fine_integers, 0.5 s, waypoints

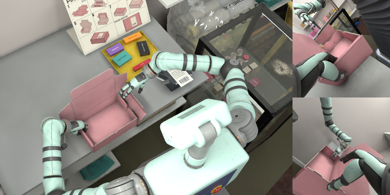R 448 -22 1020, 0 31 -95, 2 95 31, 71, tips 13 -3 105, 17 79 107, 3 82 105. L 444 233 886, 1 -5 -100, -11 99 -5, 4, tips 14 -35 103, 18 -52 104, 4 -52 105. Base. Camera -184 380 2340, 39 -30 -87, -50 -86 7
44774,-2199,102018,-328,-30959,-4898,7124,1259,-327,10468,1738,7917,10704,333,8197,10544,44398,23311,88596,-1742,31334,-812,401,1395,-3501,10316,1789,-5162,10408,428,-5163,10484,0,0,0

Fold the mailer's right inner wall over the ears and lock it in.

47062,-9211,96039,592,-30096,-8001,7436,1262,-395,10471,1732,8337,10556,333,8296,10543,44404,23243,88552,-1751,31331,-810,0,1565,-5181,9569,1691,-4116,10063,425,-4251,10064,-5,-2,0
